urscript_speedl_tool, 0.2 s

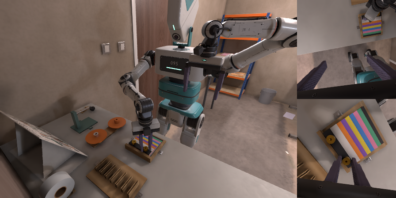R -16 567 517, 0 100 0, 98 0 22, 32. L 235 273 572, 0 100 0, -81 0 59, 128. Base. Camera 623, 0 47 88, 100 0 0

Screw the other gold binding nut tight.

speedl(in_tool([0.000, 0.000, 0.000, 0.00, 0.01, -2.21]), a=5) # right
rq_move(193) # right
speedl(in_tool([0.000, 0.000, 0.000, 0.00, 0.00, 0.00]), a=5) # left
rq_move(0) # left
set_base([0.000, 0.000, 0.00])
